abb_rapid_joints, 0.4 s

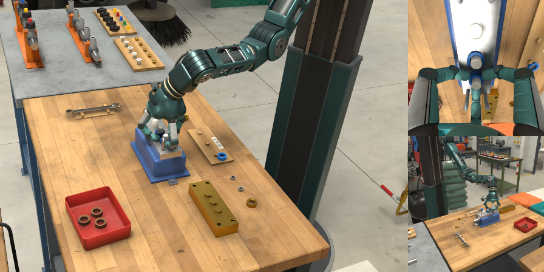R joints 11 31 66 -32 -73 -125, 574 -150 83, 0 0 -100, -46 89 0, 26, tips 0 -21 135, 19 11 136, -19 11 136. Torso joints 837. Base. Camera 1417 469 807, -72 -43 -55, -56 82 9
MoveAbsJ [10.7,31.0,66.1,-31.9,-72.6,-125.1], vmax, fine, tool0;
g_MoveTo 26.4;
Set_thumb [0.0,-20.5,135.4];
Set_index [18.7,10.8,135.9];
Set_middle [-19.4,11.2,136.1];
Set_torso [836.6];
Set_base [0.0,0.0,0.0];

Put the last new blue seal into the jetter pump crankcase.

g_MoveTo 36.4;
Set_thumb [0.0,-26.4,136.5];
Set_index [22.8,13.3,135.9];
Set_middle [-22.5,12.9,136.1];
